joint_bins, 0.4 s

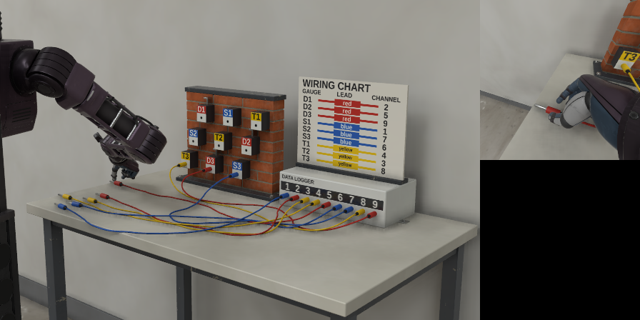R joints 44 29 -70 89 12 -50 105, 575 -24 30, 22 53 -82, 93 -38 0, 12, tips 13 22 104, 13 56 105, 5 37 62, -8 34 55, -19 34 49. Torso joints 719. Base. Camera -1294 -1157 561, 91 35 -22, 36 -93 0

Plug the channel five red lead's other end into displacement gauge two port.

125 122 128 117 125 136 127 38 128 128 128 128 128 128 128 128 128 128 128 128 128 128 128 128 128 128 128
